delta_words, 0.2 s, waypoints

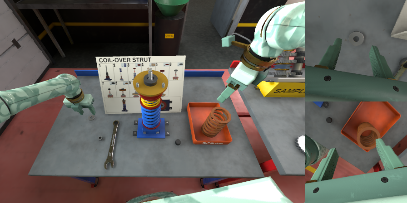R 242 331 291, -8 99 7, 64 0 77, 70. L -333 583 370, 0 100 1, 100 0 0, 52. Base. Head -10 53. Camera 639, 0 80 60, 100 0 0

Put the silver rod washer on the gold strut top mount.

R near 1 L down 19 tipaway 0 B500500500 E501500
